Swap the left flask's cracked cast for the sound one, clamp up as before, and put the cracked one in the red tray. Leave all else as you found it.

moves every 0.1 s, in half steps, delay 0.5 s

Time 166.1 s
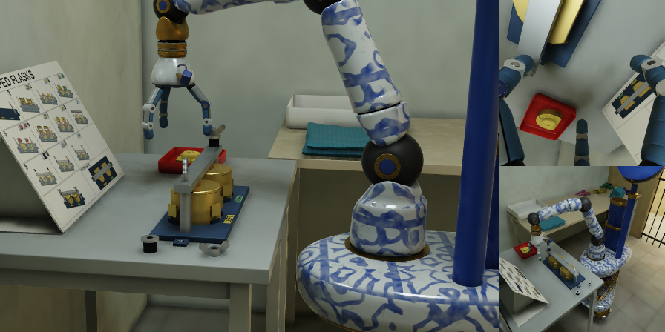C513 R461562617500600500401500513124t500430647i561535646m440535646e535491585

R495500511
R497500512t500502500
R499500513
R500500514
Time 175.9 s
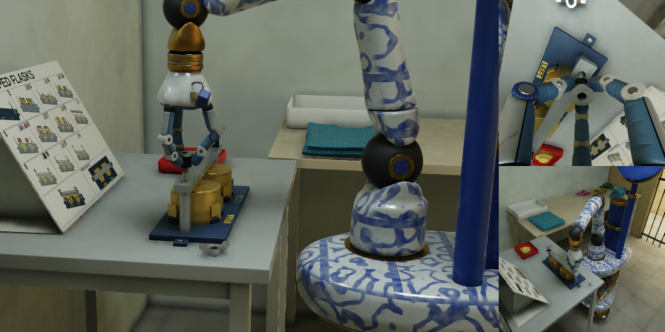C513 R474562547498600500401498512018t500482645i514508645m486508645e551485569

R500510500
R500512500
R500512500
R500510500
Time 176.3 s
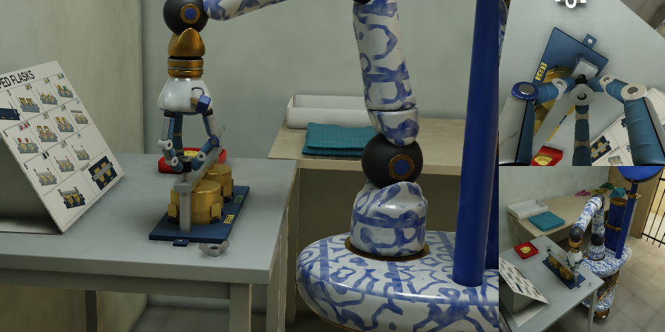C513 R474564547498600500401498512017t500482645i514508645m486508645e551486569

R500510500
R500512500
R500510500
hold
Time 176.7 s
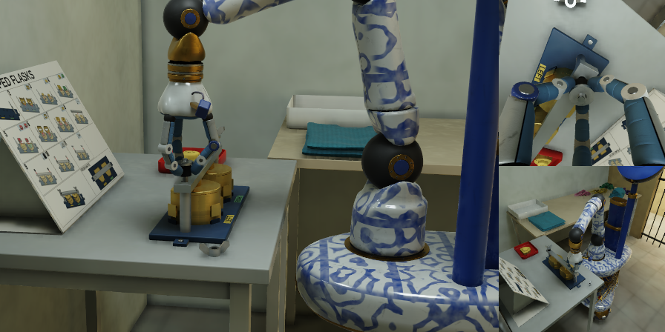C513 R473566547498600500401498512017t500482645i514508645m486509645e550486569

R500500500
hold
hold
hold
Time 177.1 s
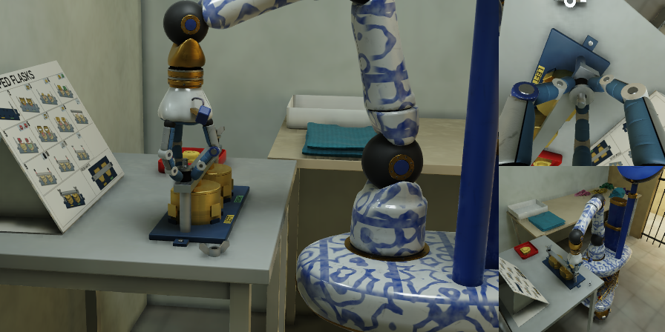C513 R473569547498600500401498512017t500482645i514508645m486509645e550486569

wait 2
Rt500502500i496499499m503498499
Rt500501500i499500500m501499500
Rt500499500i501500500m499500500
Ri501501500m499501500
Rt500498500i502501500m498501500
Rt500497500i502501500m498502500
Rt500494500i505503500m495503500
Rt500495501i506503501m494503501
Rt500496501i506503501m494503501
Rt500497501i504502501
R500494500m497501501
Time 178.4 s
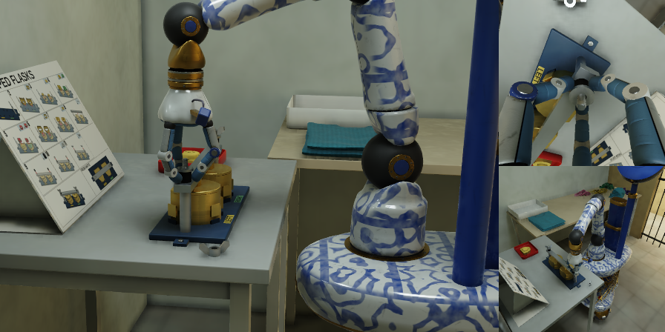C513 R474569547498600500401498512022t500480645i516509645m484509645e550486568

R500472500
R502446497
R512428481
R524430463501502498500
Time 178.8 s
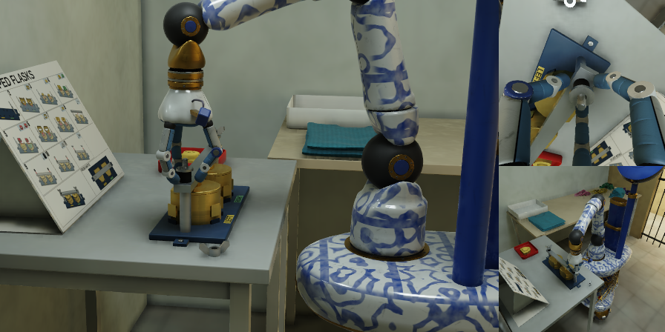C513 R473569547498600500401498512034t500474646i522512646m478513646e550486568

R535474442499502497500
R541526432499502497500
R540568438
R532588449498502499500
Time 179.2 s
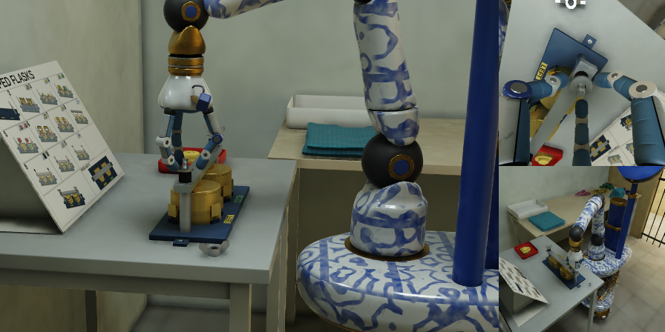C513 R474561547498600500401498512038t500473646i523513646m476513647e551485569

R525596461
R520594468
R514580478
R508560491
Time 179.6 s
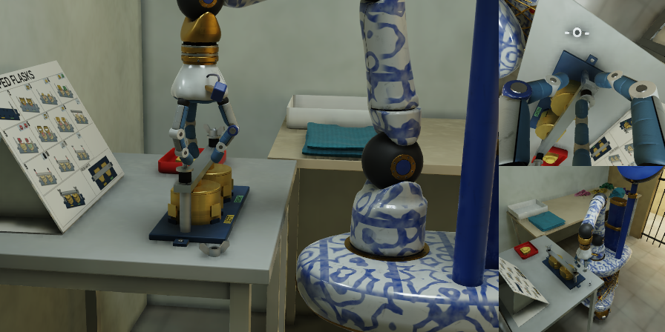C513 R482559535499600501401499514038t500473646i523513646m476513647e555485568

R503532499
R500510500
hold
hold
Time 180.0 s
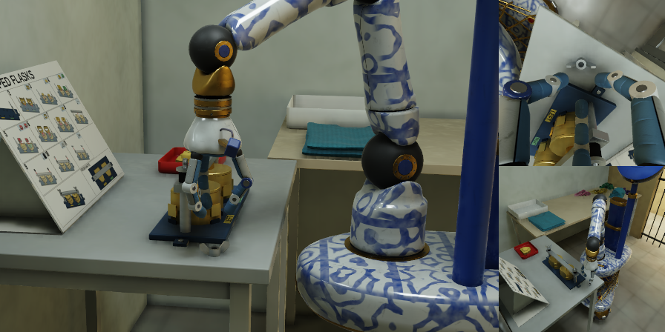C513 R487579527500600500401500515038t500473646i523513646m476513647e552486565

R499522502t500502500i499499500m502499500
R499544502500502500500t500502499i497498499m504498498
R500546500t500501500i499500500m502499500
R501530498t500502499i498499499m503499499
R500516500t500505499i494497498m506497498
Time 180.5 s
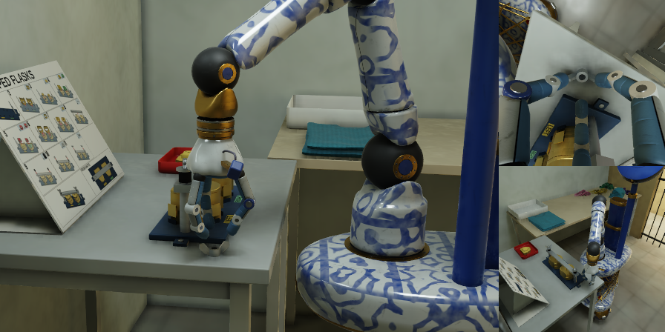C513 R487585526500600500401500515038t500473646i523513646m476513647e549486564

Rt500499500i499500500m501500500
R502500501t500502500i497498499m503498499
Rt500498502i503502502m496502502
Rt500499501
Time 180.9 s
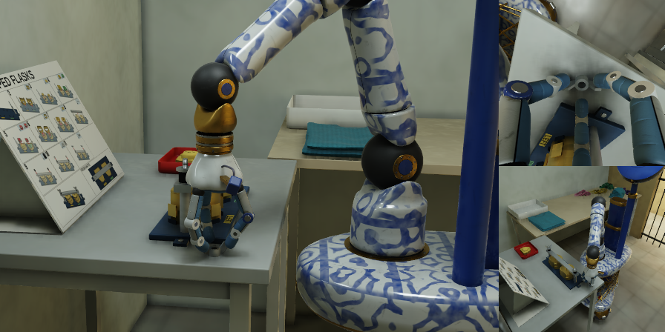C513 R487592526500600500401500516033t500475646i522512646m479512646e545487563

hold
Rt500505500i497498500m504498500
Rt500505500
Rt500505500i496497500
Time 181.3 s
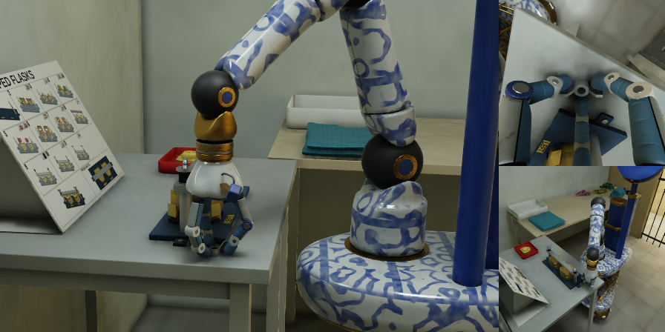C513 R487594526500600500401500516028t500476646i519511645m482511645e544488563

Rt500505500i496498500m504498500
Rt500505500i496498500m504498500
Rt500505500i496498500m504498500
Rt500505500i496498500m500499500
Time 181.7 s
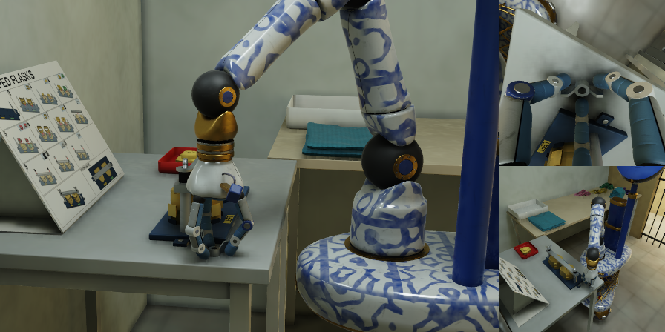C513 R487594526500600500401500516031t500476647i520512647m480512647e544488563

Rt500500499i495497500
Ri495497500
Rt500504498i496498497m506497497
Rt500508498i495498497m509496497
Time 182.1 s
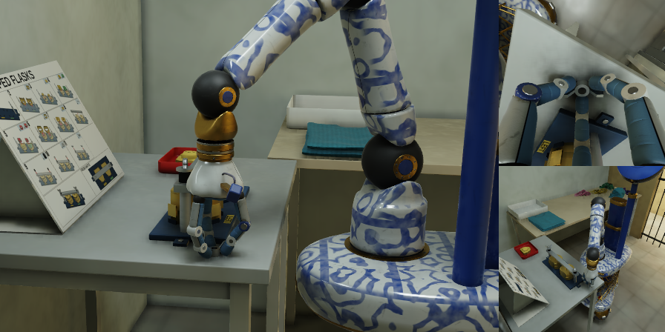C513 R487594526500600500401500516019t500483647i516509647m485509647e544488563

R500500500t500507498i496498497m509496497
Ri495497497
hold
Rm507495496
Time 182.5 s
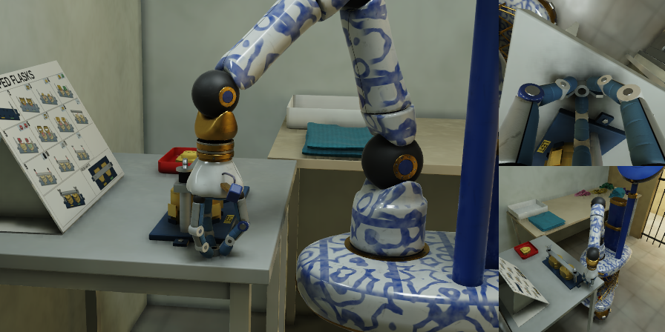C513 R487594526500600500401500516017t500484647i513507648m484509647e545488563

hold
hold
R499476502
R498450503
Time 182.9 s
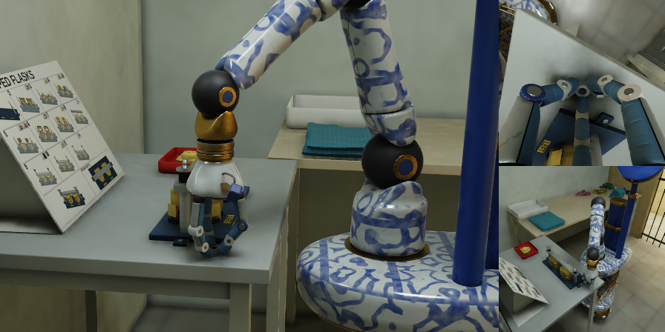C513 R487594526500600500401500516014t500486647i513508647m486509647e544488563

R495426508
R488414516
R483410527501498498500t500506498i493496497m508495496
R478410534t500506497i492496496m509494495
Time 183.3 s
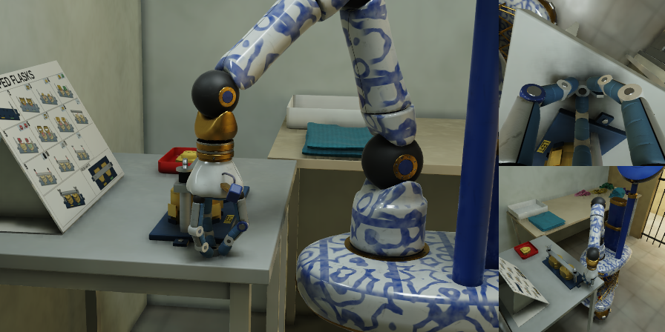C513 R487594526500600500401500516014t500486647i513508647m486509647e544488563

R474414540t500507497i491496496
R473420547501498498500
R467432555
R464446560500498500500
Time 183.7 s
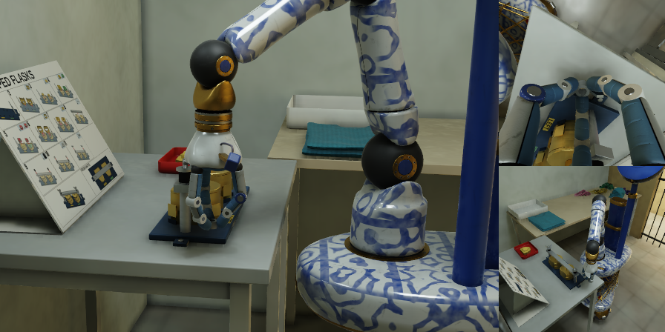C513 R486580528499600500401499515014t500486647i513507647m486509647e551486565

R468470553500498500500
R477490540
R487498520t500505497i493496496m508495496
R495500508t500504498i494497497m507496497
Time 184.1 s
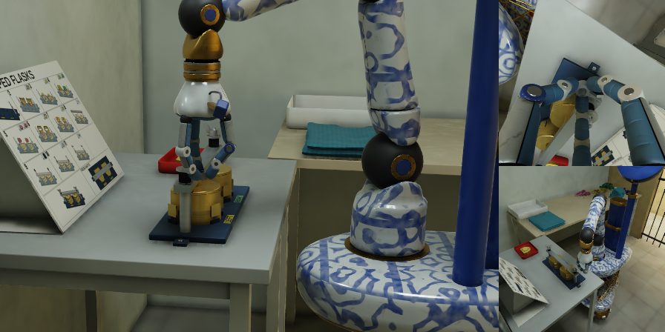C513 R481562536500600500401500514014t500487647i513508647m486508647e554485568

hold
R500500500
hold
R500504500
